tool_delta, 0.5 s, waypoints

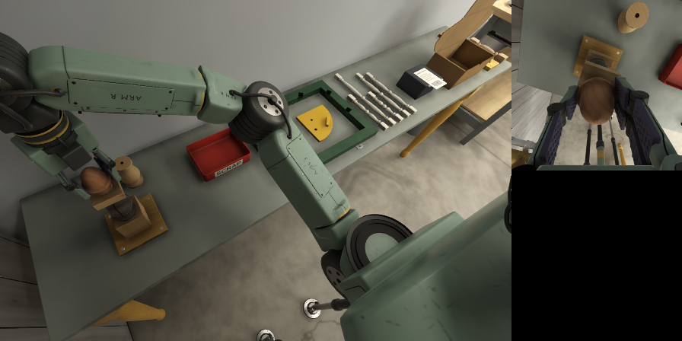R -278 444 237, 0 100 -1, 60 0 80, 47. Base. Camera 690, 7 85 53, 100 -8 0

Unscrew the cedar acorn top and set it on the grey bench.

R500500500499500412491 B500500500
